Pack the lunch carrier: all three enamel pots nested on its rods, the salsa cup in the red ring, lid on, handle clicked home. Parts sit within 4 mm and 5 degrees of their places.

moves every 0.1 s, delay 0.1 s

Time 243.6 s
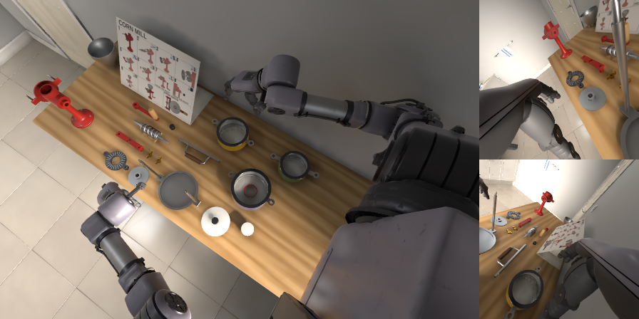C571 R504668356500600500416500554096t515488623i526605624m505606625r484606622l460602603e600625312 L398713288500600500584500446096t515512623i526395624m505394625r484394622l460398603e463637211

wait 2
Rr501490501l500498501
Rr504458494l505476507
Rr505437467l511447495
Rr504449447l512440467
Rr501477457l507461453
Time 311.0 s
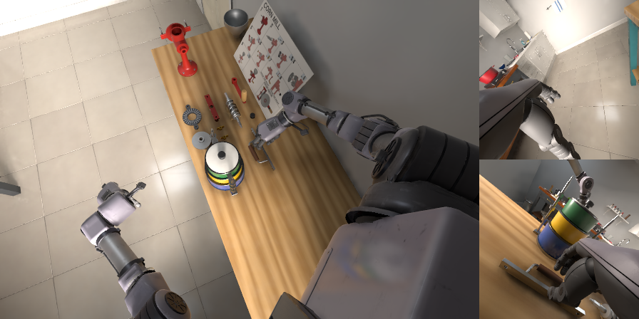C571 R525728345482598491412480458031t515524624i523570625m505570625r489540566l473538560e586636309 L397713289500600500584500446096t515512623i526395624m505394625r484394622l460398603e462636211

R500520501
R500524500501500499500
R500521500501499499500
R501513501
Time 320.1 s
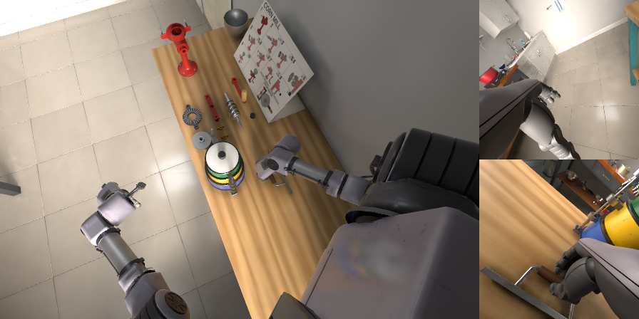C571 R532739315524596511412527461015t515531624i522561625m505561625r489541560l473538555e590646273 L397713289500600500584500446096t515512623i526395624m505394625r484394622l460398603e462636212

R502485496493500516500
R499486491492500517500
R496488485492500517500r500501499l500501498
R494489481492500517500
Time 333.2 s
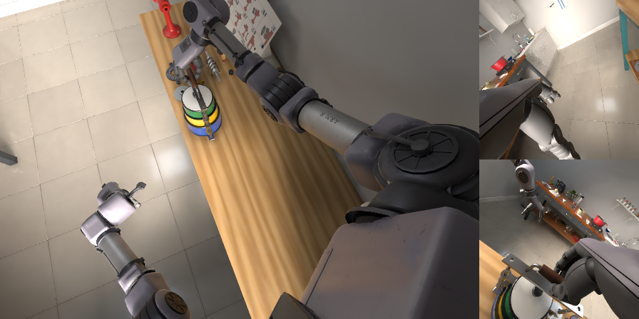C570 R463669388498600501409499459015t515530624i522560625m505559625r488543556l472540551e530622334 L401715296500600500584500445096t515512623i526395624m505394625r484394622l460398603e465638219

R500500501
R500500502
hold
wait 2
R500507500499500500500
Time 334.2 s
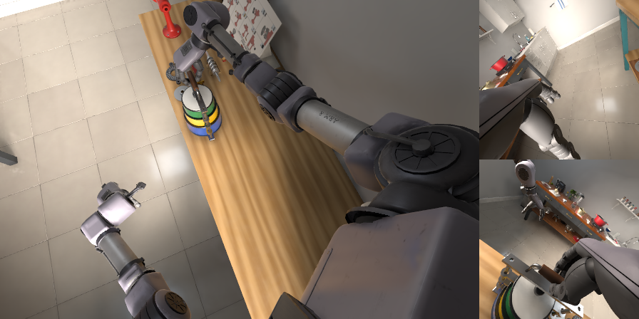C570 R463674388497600499409497459015t515530624i522560625m505559625r488543556l472540551e528621334 L401715296500600500584500445096t515512623i526395624m505394625r484394622l460398603e465638219

R500510500
hold
R500502500
hold
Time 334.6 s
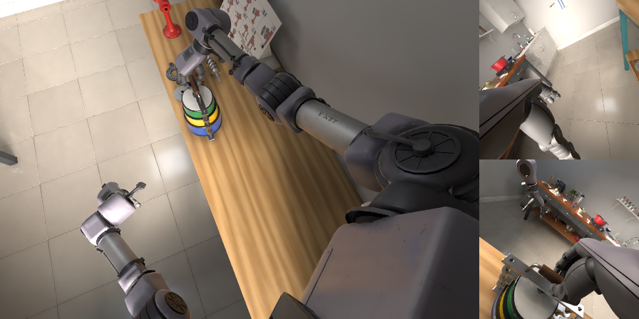C570 R463678388497600499409497459015t515530624i522560625m505559625r488543556l472540551e528621334 L401715296500600500584500445096t515512623i526395624m505394625r484394622l460398603e465638219

hold
R500502500t500513497i499493498m500493497
R500503499t500504499i500498499m500498499
R502506497t500499500i500501500m500501500
R504510493
R506513488t500499500i500501500m500501500
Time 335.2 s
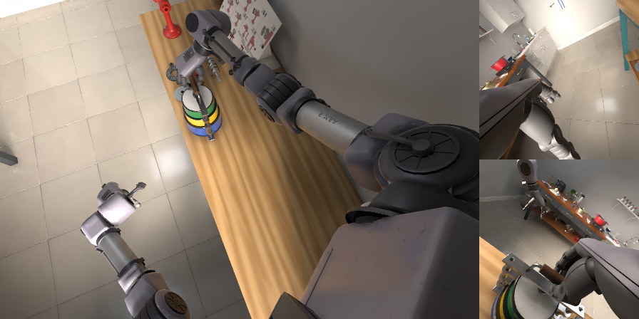C570 R463679388497600500409497459016t515529624i522560625m505560625r488543556l472540551e528621334 L401715296500600500584500445096t515512623i526395624m505394625r484394622l460398603e465638219

R506511487t500497500i500505500m500505500r500499502l500499502
R505512491m500506500r500498506l500499504
R502513496t500499500i500504500r500497507l500499504
R500511499t500501500r500498506l500499505
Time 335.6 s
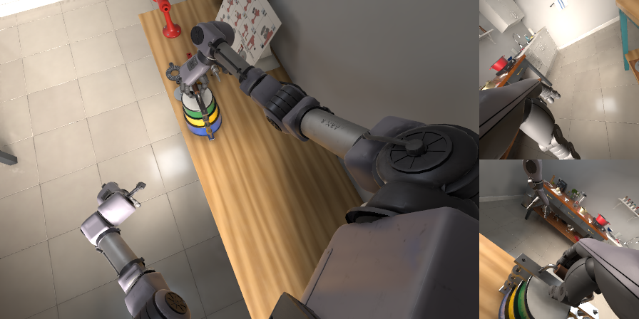C570 R465684384497600500409497459023t515526624i522565625m505565625r488541558l473539553e532627331 L401715296500600500584500445096t515512623i526395624m505394625r484394622l460398603e465638219

R501513499r500500506l500499504
R503515498r500500507
R503516498r500500508
Rr500500509
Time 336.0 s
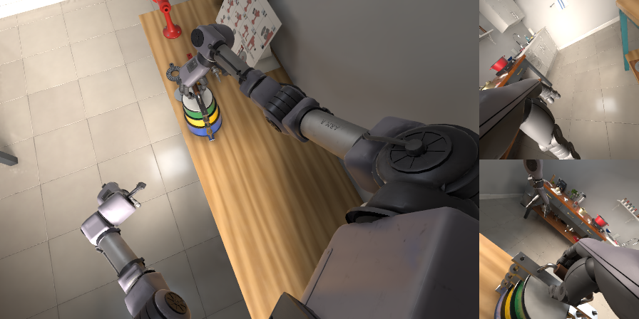C570 R464685384495600502409497459023t515528624i522566625m505566625r489540558l473538558e532627330 L401715296500600500584500445096t515512623i526395624m505394625r484394622l460398603e465638219

R505513497r500500510
R505504498r500500511
R503494500r500501512
R498484507r500501510
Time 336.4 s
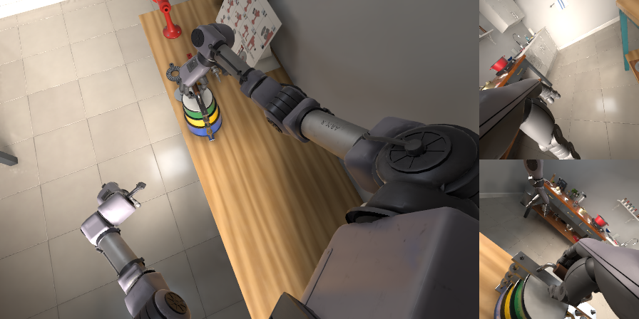C570 R465684384496600502409497459023t515528624i522566625m505566625r489539563l473538558e533628330 L401715296500600500584500445096t515512623i526395624m505394625r484394622l460398603e465638219

R493478514r500502506
R494481513r500500499l500500501
Rr500499496
Rr500499495
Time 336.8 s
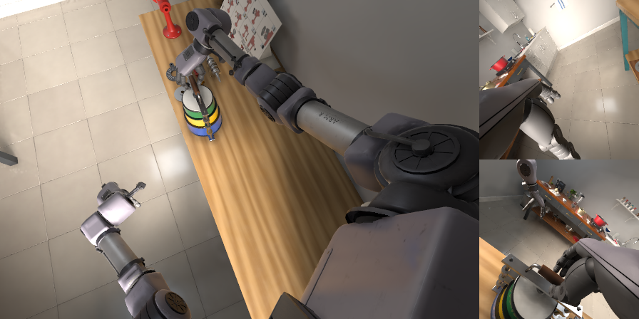C570 R463677388497600500409497459023t515528624i522566625m505566625r489541570l473538558e528621334 L401715296500600500584500445096t515512623i526395624m505394625r484394622l460398603e465639219

R500500500
Rr500500499
Ri500499500m500498500
Rt500503500i500496500m500495500
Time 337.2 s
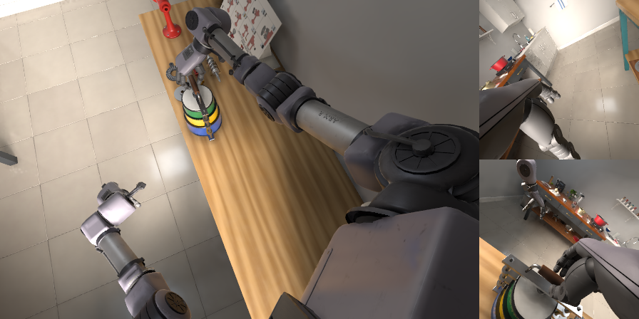C570 R463677388497600499409497459023t515528624i522565625m505566625r489540566l473538559e528621334 L401715296500600500584500445096t515512623i526395624m505394625r484394622l460398603e465638219

R500499500i500496500m500495500
Rt500503501i500495500m500495500
Rt500498500i500495500m500497500
Rt501505499i500498499m500497499
Rt502517495i499493497m500493496r500500498l500500498
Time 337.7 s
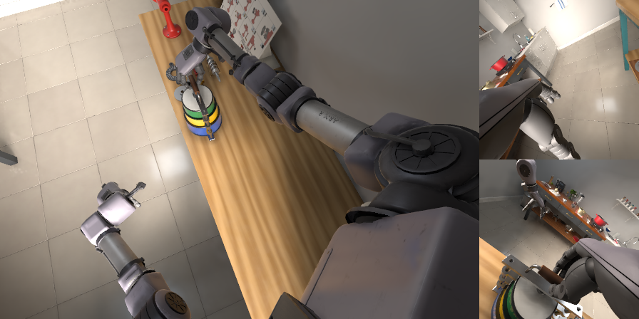C570 R463677388497600499409497459018t515528624i522561626m505561626r489540566l473538559e528621334 L401715296500600500584500445096t515512623i526395624m505394625r484394622l460398603e465638219

Rt503527490i499489495m500489494r500500497
Rt503528489i499487495m500487493l500500498
R500499500i499486496m500486494r500500497l500500498
R500498500t503526490i499486495r500500497l500500498
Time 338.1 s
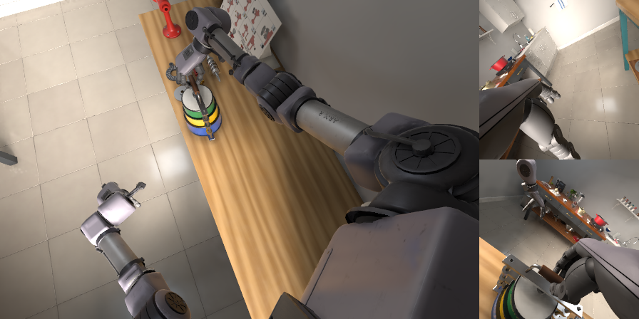C570 R463677388497600499409497459015t515531624i522561625m505560625r489540563l473538557e528621334 L401715296500600500584500445096t515512623i526395624m505394625r484394622l460398603e465638219

Rl500500498
Rr500500497l500500498
hold
Rr500501497l500501498
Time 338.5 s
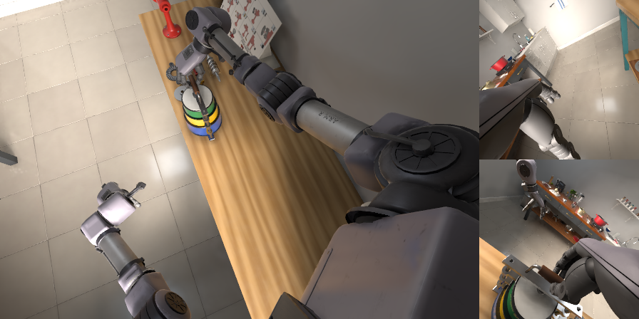C570 R463677388497600499409497459015t515531624i522561625m505560625r489540559l473538554e528621334 L401715296500600500584500445096t515512623i526395624m505394625r484394622l460398603e465638219

Rt502520493i499490496m500490495
R500500500t501507498i500497499m500496499r500500501l500499500
R500502500t500499500i500501500m500501500l500499501
hold
Ri500501500m500501500
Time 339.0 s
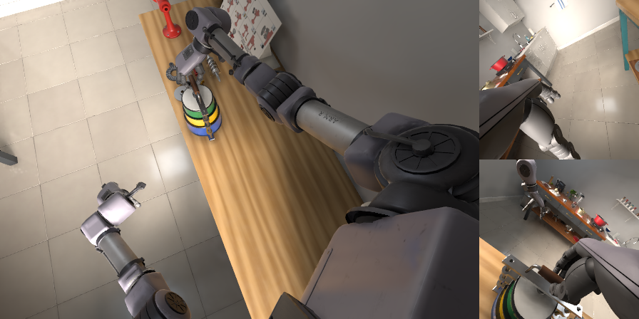C570 R463677388497600499409497459018t515529624i522562625m505561626r489540559l473538554e528621334 L401715296500600500584500445096t515512623i526395624m505394625r484394622l460398603e465638219

Rt500499500i500501500m500501500
Rt500497500i500503500m500503500
R500501500t500494500i501507500m500508500r500500502l500500502
R500499500t500491500i501509500m500511500r500500504l500500504
R500490500t500490500i501511500m500511500r500500505l500500504
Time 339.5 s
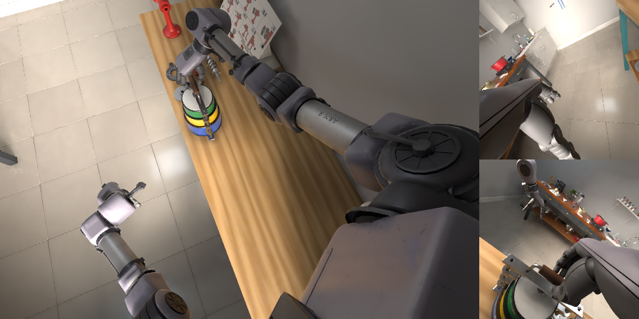C570 R463678388497600499409497459028t515525624i522567625m505567626r489540560l473538555e528621334 L401715296500600500584500445096t515512623i526395624m505394625r484394622l460398603e465638219

R500480500t500490500i501511500m500511499r500500504l500500503
R500470501t500489500i501511500m500510499r500500503l500500502
R500463501t500491500i501509500m500510500
R500461500m500506500
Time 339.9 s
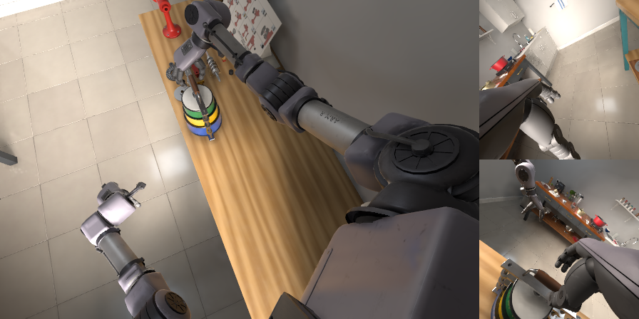C570 R463670388497600500409497459051t515514624i523579625m505579625r489540565l473538559e530621335 L401715296500600500584500445096t515512623i526395624m505394625r484394622l460398603e465638219

R500462500i500503500
R500469500
R500477501
R499488500
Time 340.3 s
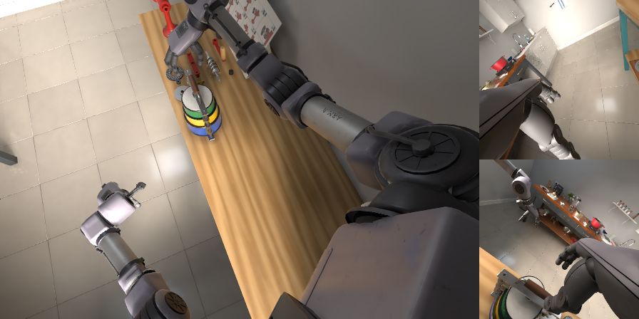C570 R463655389497600500409498459062t515508624i524585625m505585625r489540566l473538559e531620337 L401715296500600500584500445096t515512623i526395624m505394625r484394622l460398603e465638219

hold
hold
hold
hold
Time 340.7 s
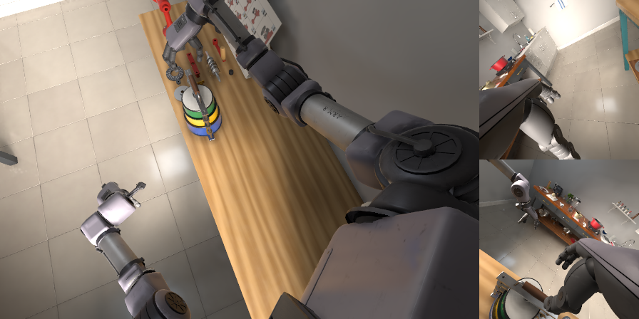C570 R463652389497600499409497459062t515508624i524585625m505585625r489540566l473538559e531619338 L401715296500600500584500445096t515512623i526395624m505394625r484394622l460398603e465638219

hold
hold
hold
hold
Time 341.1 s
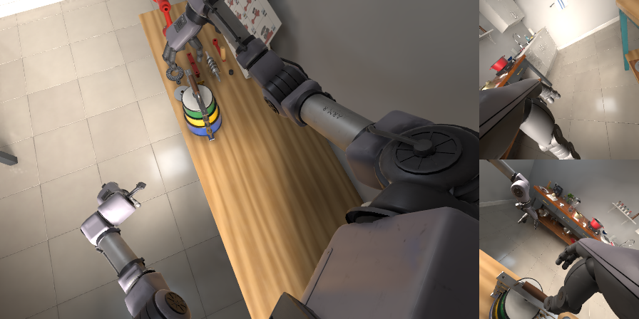C570 R463652389497600499409497459062t515508624i524585625m505585625r489540566l473538559e531619338 L401715296500600500584500445096t515512623i526395624m505394625r484394622l460398603e465638219

hold
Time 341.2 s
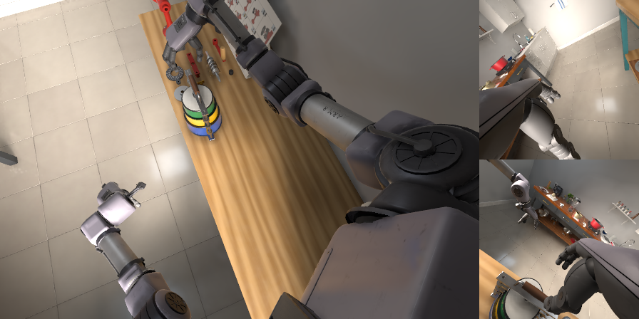C570 R463652389497600499409497459062t515508624i524585625m505585625r489540566l473538559e531619338 L401715296500600500584500445096t515512623i526395624m505394625r484394622l460398603e465638219

hold
hold
hold
hold
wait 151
done
